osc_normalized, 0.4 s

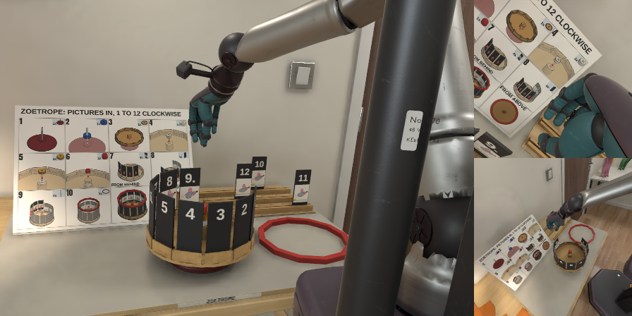R 557 332 240, 6 0 -100, 89 45 5, 18, tips 15 30 124, 21 63 126, 4 63 125, -13 64 122, -28 66 109. Base. Camera -407 314 460, 96 -7 -26, -5 -100 8

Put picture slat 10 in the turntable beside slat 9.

[0.471, -0.291, -0.140, -0.006, 0.034, -0.001, 0.63, 0.000, 0.000, 0.000, 0.000, 0.000, 0.000, 0.000, 0.000, 0.000, 0.000, 0.000, 0.000, 0.000, 0.000, 0.000, 0.000, 0.000, 0.000]
